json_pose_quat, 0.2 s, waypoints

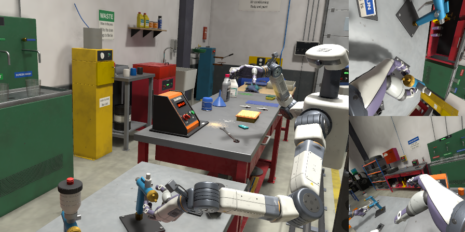R 451 -77 470, -1 90 -43, 94 16 31, 96, tips 15 -12 123, 21 106 124, 4 106 125, -13 107 122, -28 104 102. L 440 697 152, 85 -53 0, -29 -45 84, 45, tips 15 -17 124, 23 -77 125, 6 -77 125, -10 -40 66, -21 -40 59. Base. Camera -90 1501 654, 49 -84 -24, -86 -51 5
{"right": {"position": [0.451, -0.077, 0.470], "rotation": [0.309, -0.481, -0.695, -0.436], "gripper": 0.096, "thumb": [0.015, -0.012, 0.123], "index": [0.021, 0.106, 0.124], "middle": [0.004, 0.106, 0.125], "ring": [-0.013, 0.107, 0.122], "little": [-0.028, 0.104, 0.102]}, "left": {"position": [0.440, 0.697, 0.152], "rotation": [0.499, 0.689, 0.156, 0.502], "gripper": 0.045, "thumb": [0.015, -0.017, 0.124], "index": [0.023, -0.077, 0.125], "middle": [0.006, -0.077, 0.125], "ring": [-0.010, -0.040, 0.066], "little": [-0.021, -0.040, 0.059]}, "base": [0.000, 0.000, 0.000]}

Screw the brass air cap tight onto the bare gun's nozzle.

{"left": {"position": [0.441, 0.697, 0.152], "rotation": [0.598, 0.637, 0.302, 0.382], "gripper": 0.042, "thumb": [0.015, -0.021, 0.124], "index": [0.023, -0.073, 0.125], "middle": [0.006, -0.073, 0.125], "little": [-0.021, -0.039, 0.060]}}
